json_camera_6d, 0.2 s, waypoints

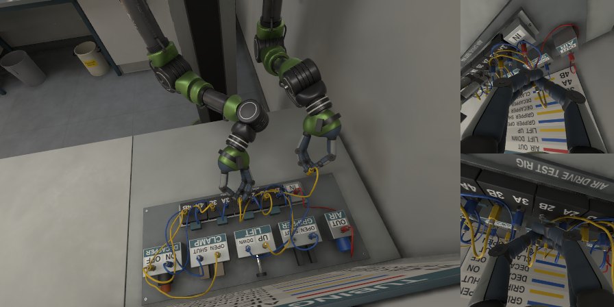R 21 126 634, 10 95 29, 91 -21 36, 0, tips 0 -4 142, 12 0 143, -12 14 147. L 224 36 587, -8 95 30, 85 22 -47, 0, tips 0 4 142, 12 0 143, -12 -13 147. Base. Camera 707, -5 -48 -87
{"right": {"position": [0.021, 0.126, 0.634], "rotation": [-0.404, -0.225, 0.887, 0.909, -0.207, 0.361], "gripper": 0.000, "thumb": [0.000, -0.004, 0.142], "index": [0.012, 0.000, 0.143], "middle": [-0.012, 0.014, 0.147]}, "left": {"position": [0.224, 0.036, 0.587], "rotation": [0.515, -0.214, 0.830, 0.853, 0.222, -0.472], "gripper": 0.000, "thumb": [0.000, 0.004, 0.142], "index": [0.012, 0.000, 0.143], "middle": [-0.012, -0.013, 0.147]}, "base": [0.000, 0.000, 0.000]}

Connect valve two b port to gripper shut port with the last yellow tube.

{"right": {"position": [0.022, 0.129, 0.642], "rotation": [-0.405, -0.225, 0.886, 0.909, -0.208, 0.362], "gripper": 0.000, "thumb": [0.000, 0.008, 0.136], "index": [0.012, -0.007, 0.139], "middle": [-0.012, -0.003, 0.139]}, "left": {"position": [0.224, 0.036, 0.587], "rotation": [0.517, -0.214, 0.829, 0.852, 0.222, -0.474], "gripper": 0.000, "thumb": [0.000, -0.008, 0.136], "index": [0.012, 0.006, 0.140], "middle": [-0.012, 0.005, 0.139]}, "base": [0.000, 0.000, 0.000]}
